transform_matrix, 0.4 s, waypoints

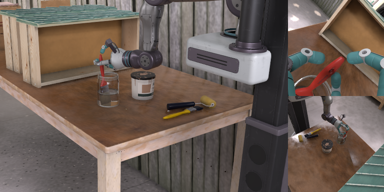R 587 161 177, 95 29 -14, 31 -94 17, 35, tips 0 -24 111, 21 12 111, -21 12 111. Camera -637 923 524, 74 -59 -32, -62 -79 3
matrix: 0.085 0.308 0.947 0.587 0.201 -0.937 0.287 0.161 0.976 0.166 -0.142 0.177; gripper: 0.035; thumb: 0.000 -0.024 0.111; index: 0.021 0.012 0.111; middle: -0.021 0.012 0.111

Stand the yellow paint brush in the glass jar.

matrix: 0.086 0.304 0.949 0.586 0.193 -0.939 0.284 0.160 0.977 0.159 -0.140 0.179; index: 0.021 0.012 0.112; middle: -0.020 0.012 0.112
